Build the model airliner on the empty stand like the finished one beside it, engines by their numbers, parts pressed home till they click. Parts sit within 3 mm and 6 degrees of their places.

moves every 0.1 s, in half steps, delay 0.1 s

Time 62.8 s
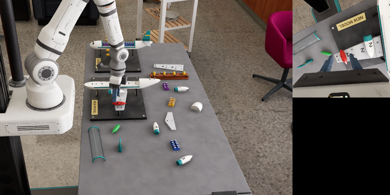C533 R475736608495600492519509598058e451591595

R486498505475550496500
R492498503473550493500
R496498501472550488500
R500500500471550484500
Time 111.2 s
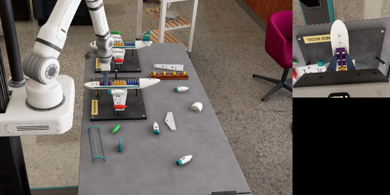C533 R459742650501600501488499599027e439597619

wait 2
R500504500
R500498500
R500496500
hold
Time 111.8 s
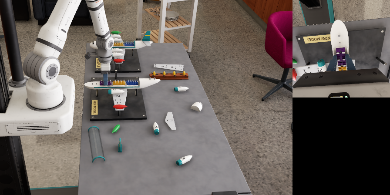C533 R459742650500600501488499599027e439597619

hold
hold
hold
R500496500500500500511
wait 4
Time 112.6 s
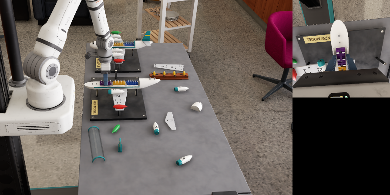C533 R459741650501600501488499599037e439597619

hold
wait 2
R502482499500502500522
R511464495500506500500
R538456478500522500500
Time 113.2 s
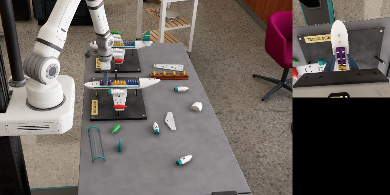C533 R459739650501600501489499599043e438596618

R571466461500540500500
R598480447500558500500
R610490441500566500500
R615496437500570500500
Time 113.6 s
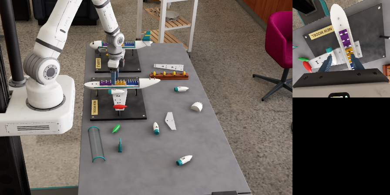C533 R475733641500600501520499598060e442593609

R617500436500570500500
R617506436499570498500
R617508436499570498500
R616512439499568498500
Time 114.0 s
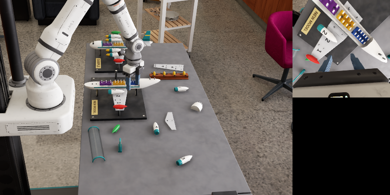C533 R498733628500600501564499577060e454595601

R615518437500564500500
R613526438500562500500
R613534438499558498500
R608548442497552500500
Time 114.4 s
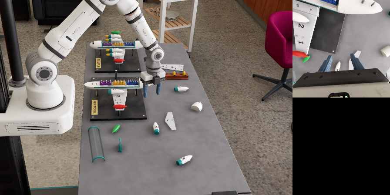C533 R522737616500600501591499541060e468603594

R599562446499546498500
R578576458499534498500
R555580470499524498500
R529570486499512498500
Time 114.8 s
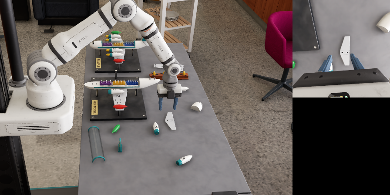C533 R540750606500600500599500513060e483617589

R514554495
R504530499
R500512500502500499500
hold
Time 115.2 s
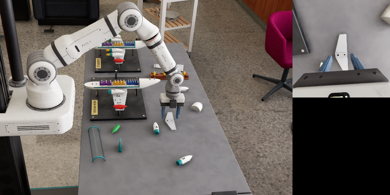C533 R543760604501600500600499509060e489626589

hold
hold
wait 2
R499510498
R499522498
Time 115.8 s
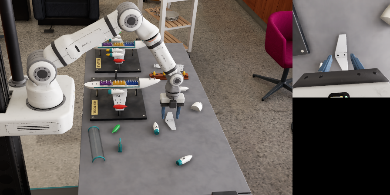C533 R543760604501600501600499509060e489626589

R500526500
R500522500499500498460
R500512500499500498460
R498504501500500500460
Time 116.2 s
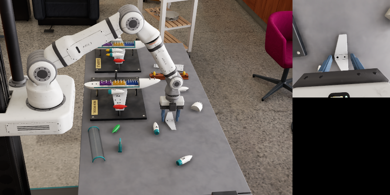C533 R543764604501600500600499509060e490629590

R500500500500500500460
R500500500500500500460
R500500500500500500490
R500500500500500500490
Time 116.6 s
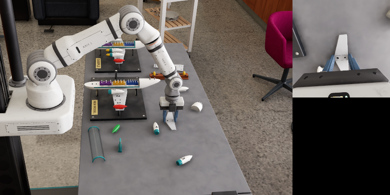C533 R543765604501600500600499509043e491630590

R500500500500500500490
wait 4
R498480501
R498454501
R496422505
R494404512
